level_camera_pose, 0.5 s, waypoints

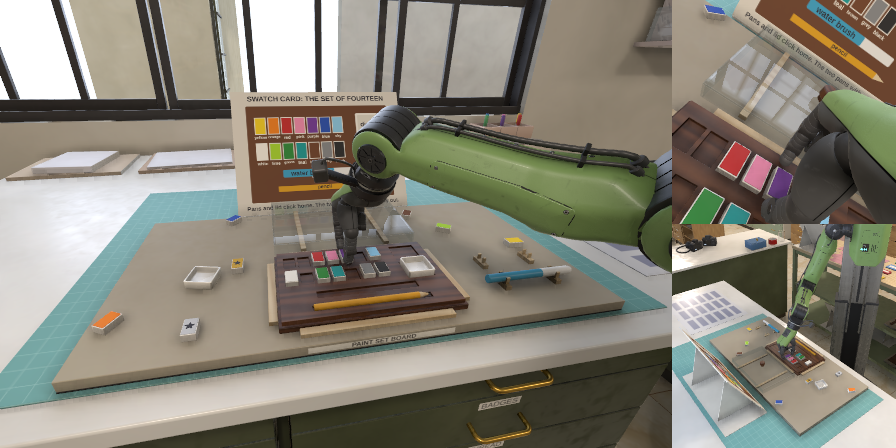R 17 284 484, -5 100 -6, -22 5 97, 22, tips 14 20 124, 15 71 125, 7 44 65, -10 41 58. Camera 337, 1 44 90, 100 -1 0
R504571371495600494478505597022t500500500i500500500m500500500r500500500

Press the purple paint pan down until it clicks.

R507567365495600492481507598021t500501500i500501500m499499508r500499507
